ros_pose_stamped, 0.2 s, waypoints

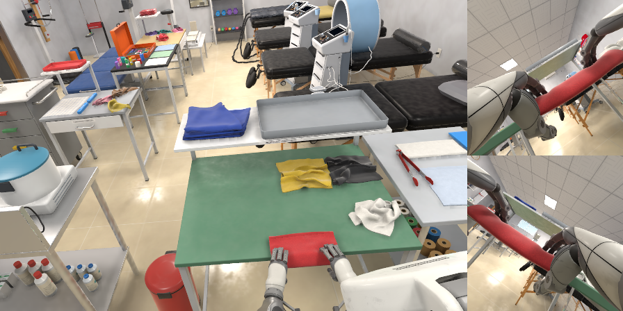R 611 -80 -16, 81 16 -57, 56 11 82, 70, tips 12 8 134, 25 94 135, 6 95 136, -11 94 131. L 619 88 -15, 79 -24 -57, -55 16 -82, 70, tips 12 -8 134, 25 -94 135, 7 -94 135, -11 -95 131. Base. Camera -103 220 1028, 82 1 -57, -6 -99 -10
right_pose: {position: {x: 0.6109, y: -0.0803, z: -0.0157}, orientation: {x: 0.562, y: 0.685, z: 0.359, w: 0.294}}
right_gripper: {position: 0.0703}
right_thumb: {thumb_x: 0.0116, thumb_y: 0.0079, thumb_z: 0.1340}
right_index: {index_x: 0.0250, index_y: 0.0942, index_z: 0.1353}
right_middle: {middle_x: 0.0060, middle_y: 0.0946, middle_z: 0.1356}
right_ring: {ring_x: -0.0114, ring_y: 0.0945, ring_z: 0.1313}
left_pose: {position: {x: 0.6194, y: 0.0880, z: -0.0149}, orientation: {x: -0.529, y: 0.711, z: -0.372, w: 0.276}}
left_gripper: {position: 0.0700}
left_thumb: {thumb_x: 0.0116, thumb_y: -0.0080, thumb_z: 0.1338}
left_index: {index_x: 0.0248, index_y: -0.0939, index_z: 0.1350}
left_middle: {middle_x: 0.0066, middle_y: -0.0944, middle_z: 0.1354}
left_ring: {ring_x: -0.0114, ring_y: -0.0947, ring_z: 0.1313}
base: {forward: 0.0000, left: 0.0000, turn_left: 0.000}

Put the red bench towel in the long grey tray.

right_pose: {position: {x: 0.6109, y: -0.0809, z: -0.0179}, orientation: {x: 0.563, y: 0.686, z: 0.356, w: 0.292}}
right_gripper: {position: 0.0550}
right_thumb: {thumb_x: 0.0112, thumb_y: 0.0077, thumb_z: 0.1340}
right_index: {index_x: 0.0249, index_y: 0.0906, index_z: 0.1355}
right_middle: {middle_x: 0.0060, middle_y: 0.0896, middle_z: 0.1346}
right_ring: {ring_x: -0.0113, ring_y: 0.0938, ring_z: 0.1313}
left_pose: {position: {x: 0.6193, y: 0.0882, z: -0.0167}, orientation: {x: -0.529, y: 0.712, z: -0.370, w: 0.275}}
left_gripper: {position: 0.0672}
left_thumb: {thumb_x: 0.0113, thumb_y: -0.0081, thumb_z: 0.1337}
left_index: {index_x: 0.0247, index_y: -0.0916, index_z: 0.1347}
left_middle: {middle_x: 0.0066, middle_y: -0.0917, middle_z: 0.1354}
left_ring: {ring_x: -0.0114, ring_y: -0.0932, ring_z: 0.1313}
